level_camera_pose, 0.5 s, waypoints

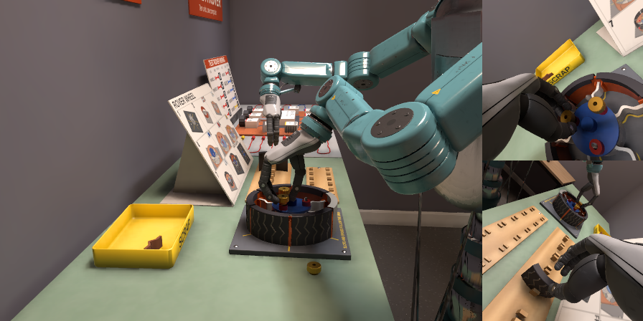R 92 294 1244, 0 100 0, -14 0 -99, 24, tips 15 27 125, 24 66 125, 7 66 125. L 79 306 807, 0 100 -1, 99 0 11, 20, tips 15 -29 124, 24 -63 126, 7 -63 126. Base. Camera 387, -1 27 96, 100 2 0
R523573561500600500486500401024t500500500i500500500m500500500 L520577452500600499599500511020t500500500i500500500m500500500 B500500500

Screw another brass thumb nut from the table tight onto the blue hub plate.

L520577452500600499559499419002t501485496i499507498m499507497
